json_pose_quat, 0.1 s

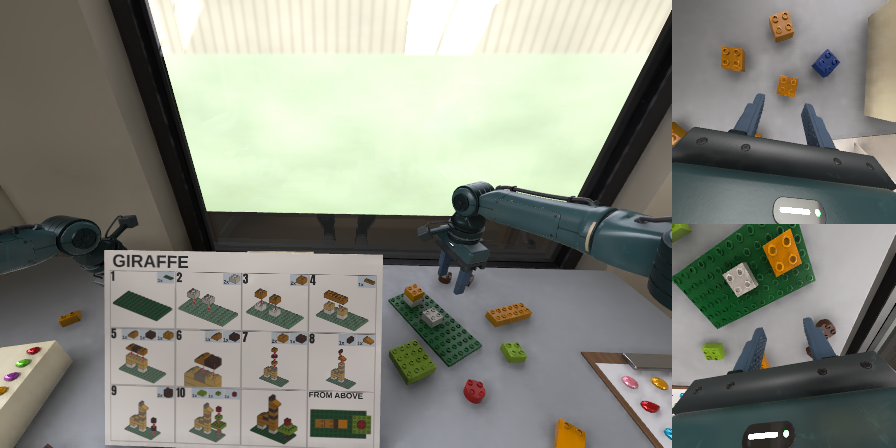R 607 -243 813, 1 -1 -100, 95 30 1, 52. L 558 436 814, 40 -10 -91, -26 -97 0, 51. Base. Camera 119 4 1253, 85 4 -52, 4 -100 0
{"right": {"position": [0.607, -0.243, 0.813], "rotation": [0.006, 0.590, 0.808, -0.001], "gripper": 0.052}, "left": {"position": [0.558, 0.436, 0.814], "rotation": [0.026, 0.969, -0.126, 0.209], "gripper": 0.051}, "base": [0.000, 0.000, 0.000]}

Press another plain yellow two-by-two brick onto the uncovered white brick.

{"left": {"position": [0.562, 0.434, 0.810]}}
